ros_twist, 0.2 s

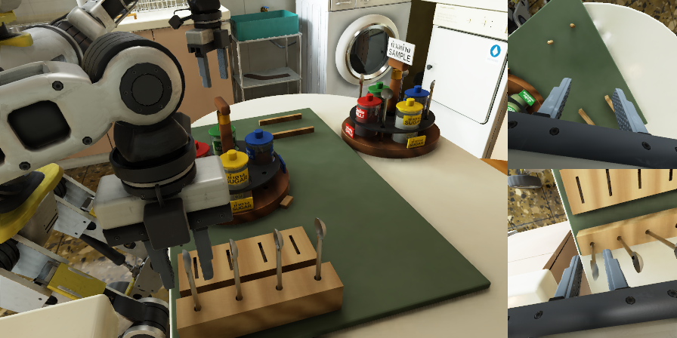R 381 -379 123, 0 0 -100, 98 18 0, 31. L 386 203 154, 0 0 -100, 57 82 0, 59. Base. Camera 464 -627 400, -1 85 -53, 100 -5 -8

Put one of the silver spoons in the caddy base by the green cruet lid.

right_twist: {linear: {x: 0.003, y: -0.001, z: 0.001}, angular: {x: 0.00, y: 0.00, z: 0.00}}
right_gripper: {position: 0.000}
left_twist: {linear: {x: 0.000, y: 0.000, z: 0.000}, angular: {x: 0.00, y: 0.00, z: 0.00}}
left_gripper: {position: 0.059}
cmd_vel: {linear: {x: 0.000, y: 0.000}, angular: {z: 0.00}}
